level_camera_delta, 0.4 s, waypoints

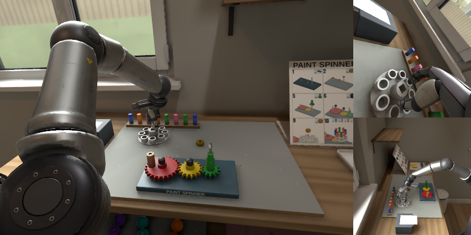R -109 367 723, 0 100 0, -35 0 94, 46, tips 13 10 105, 20 69 105, 6 68 105, -8 34 55. Base. Camera 435, -3 43 90, 100 6 0

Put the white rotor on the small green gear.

R494519501500500500497t500502500i500499500m500499500r500500500 B500500500
